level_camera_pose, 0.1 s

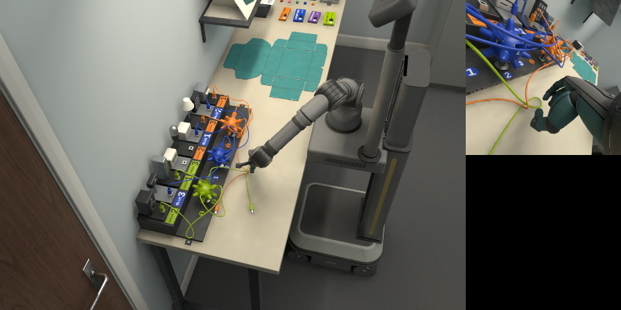R -25 1435 1134, -14 99 -1, -3 0 100, 11, tips 14 22 90, 14 57 91, 5 36 62. Base. Camera 1491, -5 77 64, 100 7 0
R494859533486599499497500600011t500500500i500500500m500500500 B500500500

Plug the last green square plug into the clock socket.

R490866535486599501507500600012
